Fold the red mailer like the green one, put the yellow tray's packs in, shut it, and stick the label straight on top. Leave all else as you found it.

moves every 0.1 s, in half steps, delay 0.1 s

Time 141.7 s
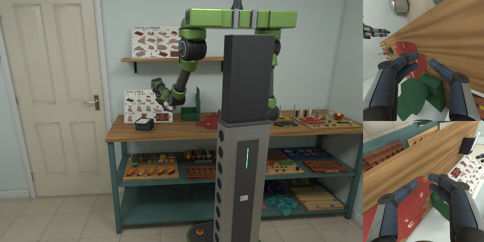C517 R575634700434570528429430505019t500481645i512518646m488518646e628598605 L486622722572569495434570528019t500519645i512483647m488482647e492582642

B501427523
B501429523
B501432522
B501434521
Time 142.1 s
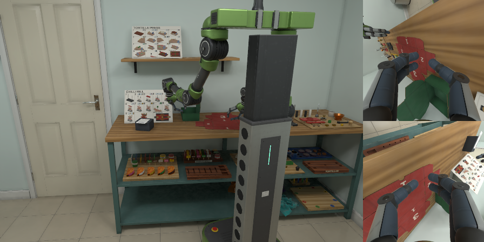C517 R597634708432569524428430500019t500481645i512518646m488518646e656598617 L506622724572570500433570524019t500519645i512483647m488482647e517582645

B501437520
B501440519
B500445518
B500448517
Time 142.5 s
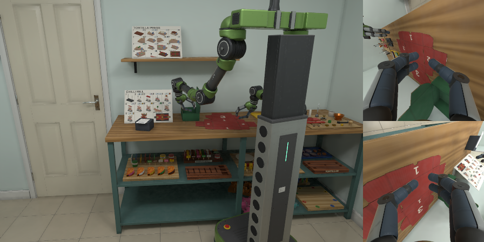C517 R615634716431569520429430496019t500481645i512518646m488518646e679598629 L523622727572570504431570520019t500519645i512483647m488482647e539582649

B500452516
B501457514
B500462512
B500467510
